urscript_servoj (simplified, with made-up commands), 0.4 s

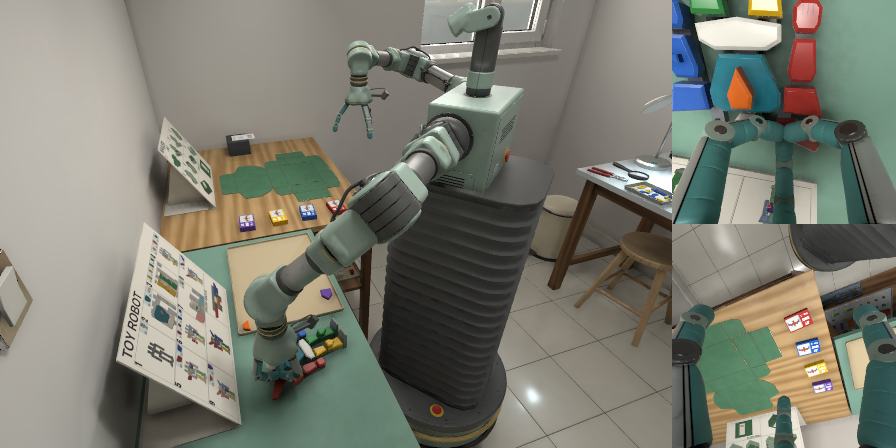R joints 102 29 -82 108 -118 124 128, 441 -102 310, 0 0 -100, 0 100 0, 142, tips 0 -82 147, 71 41 147, -71 41 147. L joints 52 104 -99 87 -87 52 147, 170 681 23, 1 -3 -100, -99 -11 -1, 0, tips 0 8 133, 7 -4 134, -7 -4 134. Torso joints 395. Base. Camera -230 1049 748, 47 -70 -54, -83 -55 -1
right: servoj([1.7835, 0.5085, -1.4347, 1.8831, -2.0677, 2.1577, 2.2308])
right: rq_move(0)
right: set_thumb([0.000, -0.082, 0.147])
right: set_index([0.071, 0.041, 0.147])
right: set_middle([-0.071, 0.041, 0.147])
left: servoj([0.9042, 1.8146, -1.7252, 1.5250, -1.5113, 0.9109, 2.5681])
left: rq_move(255)
left: set_thumb([0.000, 0.008, 0.133])
left: set_index([0.007, -0.004, 0.134])
left: set_middle([-0.007, -0.004, 0.134])
set_torso([0.395])
set_base([0.000, 0.000, 0.0000])

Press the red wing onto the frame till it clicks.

right: servoj([1.7844, 0.5029, -1.4356, 1.8794, -2.0681, 2.1586, 2.2319])
left: servoj([0.8838, 1.7787, -1.7517, 1.5188, -1.5361, 0.8495, 2.6531])
left: set_thumb([0.000, 0.005, 0.132])
left: set_index([0.002, -0.001, 0.131])
left: set_middle([-0.002, -0.002, 0.131])
set_base([0.000, 0.000, -0.0003])
